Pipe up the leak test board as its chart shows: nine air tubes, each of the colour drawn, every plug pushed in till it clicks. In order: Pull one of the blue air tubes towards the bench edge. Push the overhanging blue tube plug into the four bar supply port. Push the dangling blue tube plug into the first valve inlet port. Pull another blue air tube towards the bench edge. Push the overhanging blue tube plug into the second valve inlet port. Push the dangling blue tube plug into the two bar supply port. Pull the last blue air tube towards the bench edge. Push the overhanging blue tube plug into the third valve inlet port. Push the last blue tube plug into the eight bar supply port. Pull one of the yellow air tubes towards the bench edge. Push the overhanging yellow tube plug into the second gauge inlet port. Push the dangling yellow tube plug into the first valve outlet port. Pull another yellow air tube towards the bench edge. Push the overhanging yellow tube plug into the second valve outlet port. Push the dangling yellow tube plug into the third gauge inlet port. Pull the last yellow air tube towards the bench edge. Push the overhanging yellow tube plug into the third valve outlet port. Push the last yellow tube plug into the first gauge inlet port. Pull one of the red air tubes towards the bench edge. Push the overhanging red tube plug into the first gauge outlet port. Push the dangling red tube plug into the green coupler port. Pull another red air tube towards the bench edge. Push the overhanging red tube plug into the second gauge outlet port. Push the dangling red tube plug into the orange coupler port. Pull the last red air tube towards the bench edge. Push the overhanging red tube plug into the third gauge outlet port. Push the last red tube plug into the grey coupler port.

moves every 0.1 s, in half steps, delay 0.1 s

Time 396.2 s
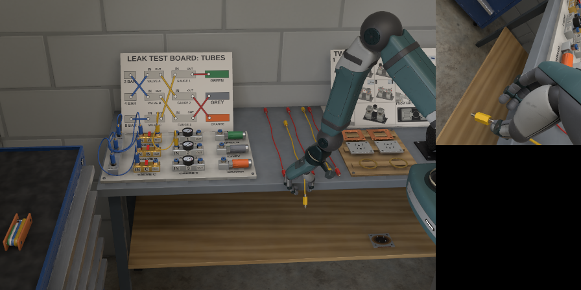C531 R568752597528593524405524520026t515526624i523567625m506568625e597610567

R513548509500504500500
R511536509500504500500
R506520506
R504508502
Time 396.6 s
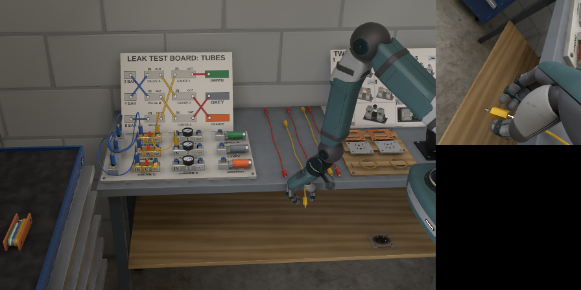C531 R570759598529593524405524522026t515526624i523567625m506568625e595616571

hold
hold
R501496498
R502494496t500505500i500495500m500495500
hold
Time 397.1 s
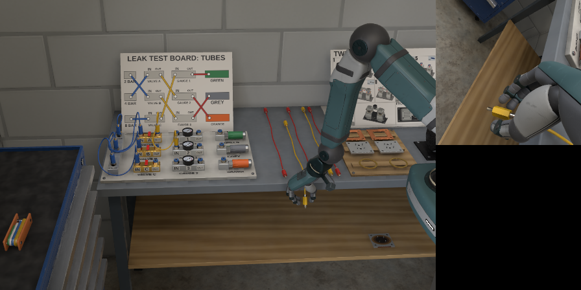C531 R570760598529593524405524523026t515526624i523567625m506568625e595616571

Rt500505500i500495500m500495500
Rt500504500i500495500m500495500
Rt500504500i500495500m500495500
Rt500504500i500494500m500495500
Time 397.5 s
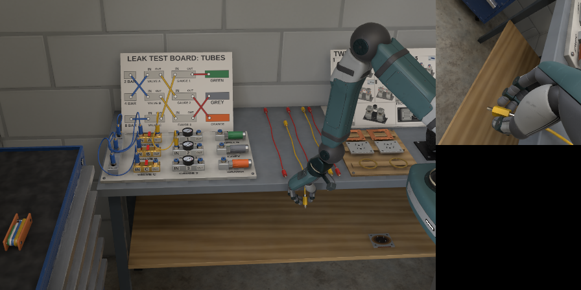C531 R571759598529593524405524523013t515532624i524561626m506561625e595616571

Rt500505500i500494500m500495500
Rt500500499i500499500m500495500
Rt501505499i500497499m500498499
Rt501510497i499496498m500497498
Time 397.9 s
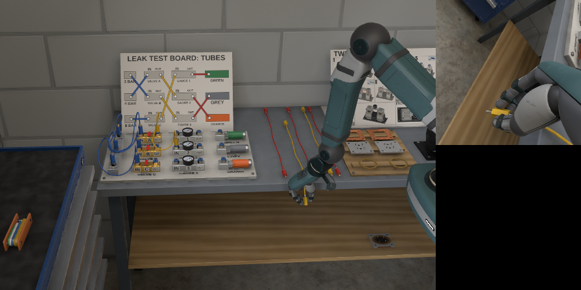C531 R571759598529593524405524523009t515533625i524557626m507557626e595616571

Rt501515495i499494497m499496496
Rt501514495m499494496
Rt501514496i499494498m499493497
Rt501512496m500492497
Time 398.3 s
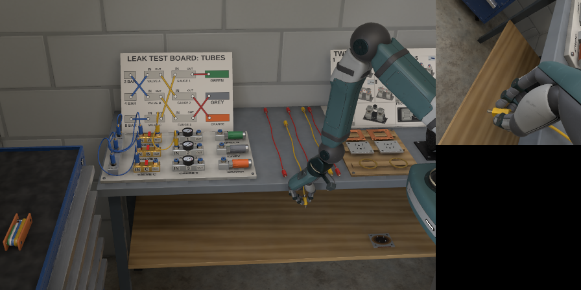C531 R571759598529593524405524523006t516536624i524556625m506558625e595616571

hold
hold
R502482485500498500500
R502462471500496500500
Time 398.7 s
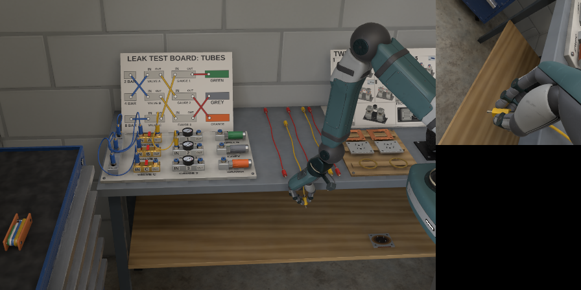C531 R571759598529593524405524522006t516536624i524555625m507557625e596615570

R502434467500494500500
R502414471
R503398479
R502390483497500501500
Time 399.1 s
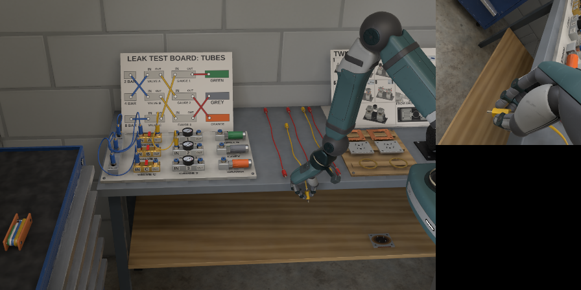C531 R571747592528593525405523519006t516536624i524555625m507557625e600605563

R501384487
R500382488
R500382491496500498500
R500384491
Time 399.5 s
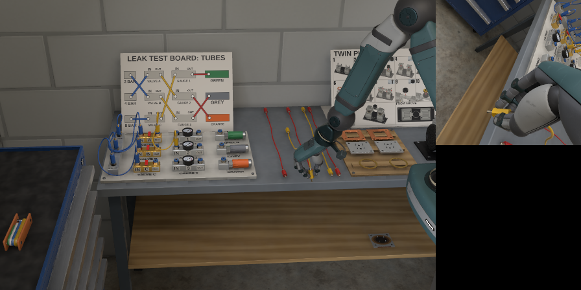C531 R571724589527593524405523519006t516536624i524555625m507557625e615588549

R498384492496500495500
R496384491495498493500
R493382492493496492500
R494382490493496492500
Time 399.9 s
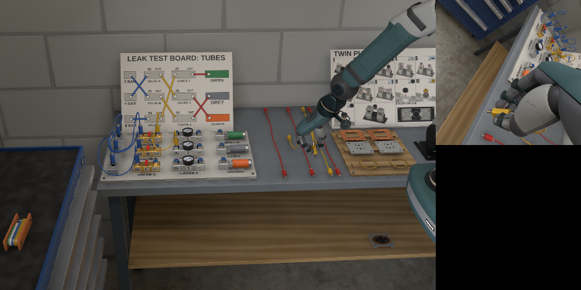C531 R571700587529593522405525518006t516536624i524555625m507557625e631580535

R494382490491498491500
R496382491491498491500
R493382492493498492500
R493384492493496492500t500513496
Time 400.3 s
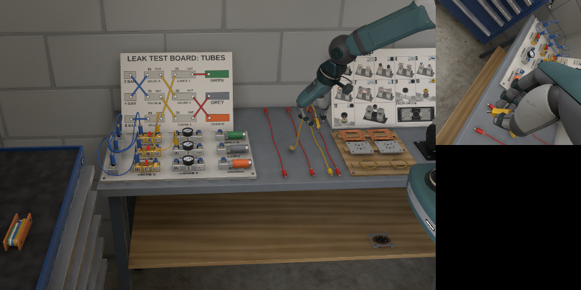C531 R570676584534592518406532514006t516536624i524555625m507557625e642578526

R493386492493496492500
R492394486493494492500
R483436472496490495500
R476484457498486499500
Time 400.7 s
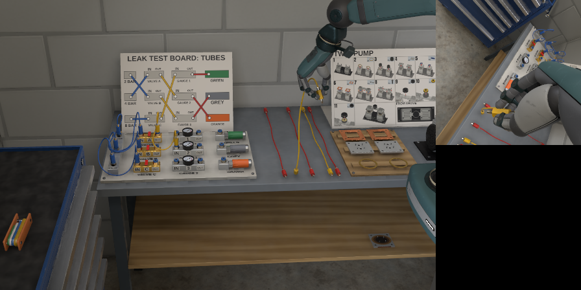C531 R569653582538591516408537510006t515536624i524555625m507558625e646578522

R472528451501484503500
R472550451503484504500
R476554457503486504500
R481544464502490505500
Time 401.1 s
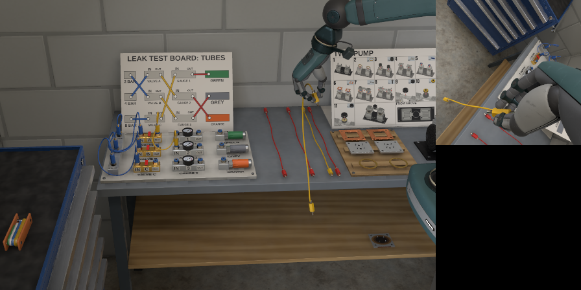C531 R564656573536591520407536500006t515536624i524555625m507558625e646578522

R488524477
R495508488501498503500
hold
hold
